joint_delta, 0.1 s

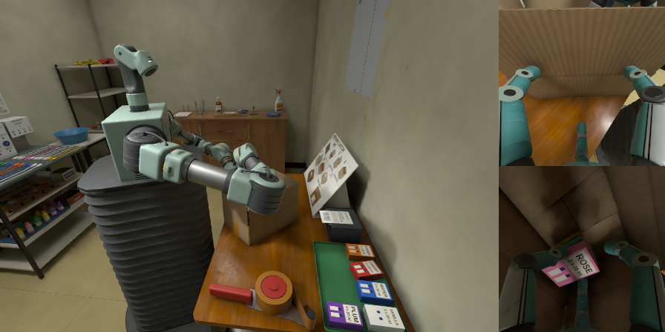R joints 75 36 -91 128 -140 109 6, 368 -132 95, 0 0 -100, -64 -77 0, 65, tips 0 -33 146, 40 23 147, -36 22 148. L joints 33 43 -62 129 -142 50 -74, 382 3 101, 26 -81 -53, -74 -52 43, 135, tips 0 75 147, 66 -38 146, -65 -38 147. Torso joints 349. Base. Camera 182 -881 662, 23 87 -44, 96 -27 -3

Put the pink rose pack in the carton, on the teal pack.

R493497496497493495503485t500507498i500500500m506492498 L500500500500500500500501t500500500i500499500m500500500 B500500500
